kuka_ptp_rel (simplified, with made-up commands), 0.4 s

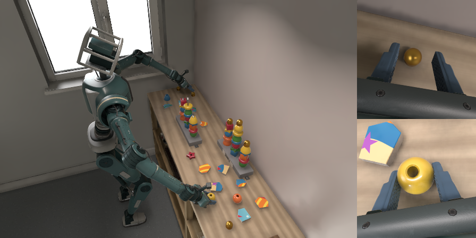R joints 92 85 -139 70 4 24 -97, 425 -618 20, 68 12 -72, 17 -99 0, 46. L joints 89 44 -122 72 -125 25 61, 672 337 74, 70 -1 -72, -1 -100 0, 48. Torso joints 411. Base. Camera 59 -1300 1166, 22 75 -63, 95 -31 -3

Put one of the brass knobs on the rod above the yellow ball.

R: PTP_REL {A1 7.92, A2 5.64, A3 1.06, A4 5.87, A5 -23.87, A6 -0.87, A7 18.89}
R: GRIP(36.0)
L: PTP_REL {A1 -0.68, A2 -0.15, A3 0.15, A4 -0.43, A5 -0.70, A6 -0.40, A7 0.53}
SET_torso({t1 4.7})
